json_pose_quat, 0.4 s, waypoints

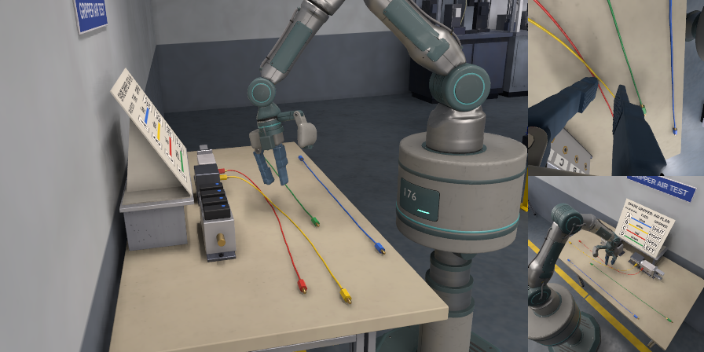R 493 -183 83, -11 17 -98, -56 80 20, 30. Base. Camera 1142 928 554, -44 -83 -33, -87 48 -4
{"arm": {"position": [0.493, -0.183, 0.083], "rotation": [0.029, 0.299, -0.949, -0.097], "gripper": 0.030}, "base": [0.000, 0.000, 0.000]}

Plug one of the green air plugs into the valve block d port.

{"arm": {"position": [0.474, -0.084, 0.071], "rotation": [0.053, 0.506, -0.856, -0.092]}}
